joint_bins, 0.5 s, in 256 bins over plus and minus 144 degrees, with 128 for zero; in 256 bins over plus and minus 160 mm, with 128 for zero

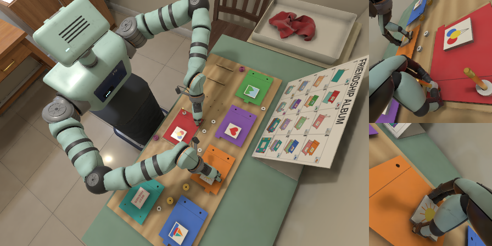R joints 98 44 -69 77 79 -81 83, 715 -103 811, 0 0 -100, 100 0 0, 51, tips 13 10 105, 18 74 106, 3 73 105. L joints 116 64 -101 113 89 -40 41, 548 77 804, -1 1 -100, -62 78 2, 5, tips 15 -27 90, 15 -50 92, 5 -38 53. Torso joints 103. Base. Camera 739 -164 1551, -29 24 -93, 84 53 -13

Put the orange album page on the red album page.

128 128 128 128 128 128 128 115 128 128 128 128 128 128 128 128 128 127 128 128 128 126 129 129 27 127 138 132 127 118 132 128 128 128 128 128 128 128
